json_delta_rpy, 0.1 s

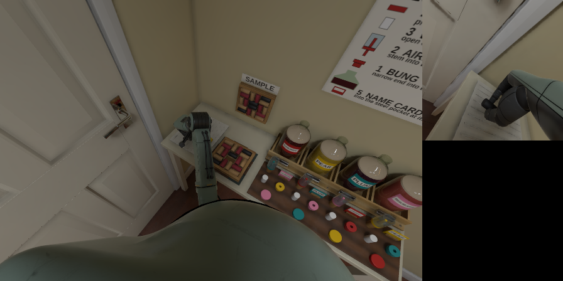R 560 335 66, 16 -6 -98, 39 92 1, 6, tips 19 38 149, 21 74 151, 8 52 80, -13 49 71. Base. Head 21 55. Camera 98 27 802, 53 21 -82, 36 -93 0

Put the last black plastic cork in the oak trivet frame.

{"arm": {"position": {"x": -1.9, "y": -19.5, "z": 0.8}, "rotation": {"roll": 0.2, "pitch": -0.3, "yaw": -6.6}, "grip": 0.00}}
